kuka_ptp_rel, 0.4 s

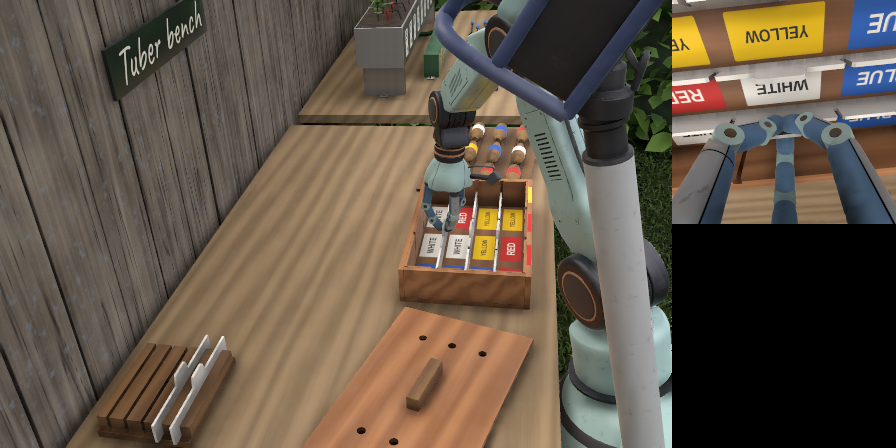R joints 45 12 112 16 49 -120, 305 -288 62, 4 5 -100, 42 91 6, 1, tips 0 -8 146, 7 2 145, -9 7 147. Torso joints 156. Base. Camera -81 975 846, 39 -77 -50, -91 -40 -9

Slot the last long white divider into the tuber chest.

GRIP(24.2)
SET_thumb({thumb_x 0.0, thumb_y -14.2, thumb_z 0.7})
SET_index({index_x 12.4, index_y 8.0, index_z 1.5})
SET_middle({middle_x -12.6, middle_y 5.6, middle_z -0.4})
